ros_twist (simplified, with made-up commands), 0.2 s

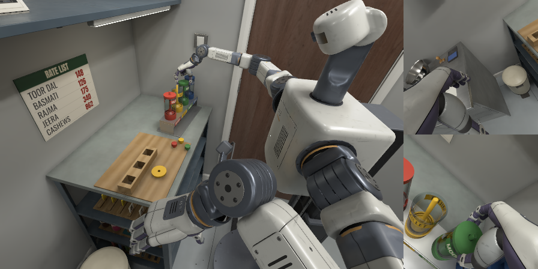R 528 -663 1088, 1 -1 -100, 100 -8 1, 58, tips 13 9 124, 23 81 126, 6 83 125, -10 43 56, -22 42 51. L 400 311 1185, 0 0 -100, -100 0 0, 96, tips 15 12 123, 21 -106 124, 4 -106 125, -13 -107 122, -28 -104 102. Base. Camera 350 499 1589, 2 -79 -61, -99 -9 7

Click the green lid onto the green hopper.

right_twist: {linear: {x: -0.001, y: -0.002, z: -0.001}, angular: {x: 0.00, y: -0.02, z: 0.00}}
right_gripper: {position: 0.043}
right_thumb: {thumb_x: -0.005, thumb_y: -0.045, thumb_z: 0.015}
right_index: {index_x: 0.002, index_y: 0.020, index_z: 0.011}
right_middle: {middle_x: 0.003, middle_y: 0.016, middle_z: 0.005}
right_ring: {ring_x: 0.000, ring_y: 0.000, ring_z: 0.000}
right_little: {little_x: 0.000, little_y: 0.000, little_z: 0.000}
left_twist: {linear: {x: 0.000, y: 0.000, z: 0.000}, angular: {x: 0.00, y: 0.00, z: 0.00}}
left_gripper: {position: 0.096}
left_thumb: {thumb_x: 0.000, thumb_y: 0.000, thumb_z: 0.000}
left_index: {index_x: 0.000, index_y: 0.000, index_z: 0.000}
left_middle: {middle_x: 0.000, middle_y: 0.000, middle_z: 0.000}
left_ring: {ring_x: 0.000, ring_y: 0.000, ring_z: 0.000}
left_little: {little_x: 0.000, little_y: 0.000, little_z: 0.000}
cmd_vel: {linear: {x: 0.000, y: 0.000}, angular: {z: 0.00}}
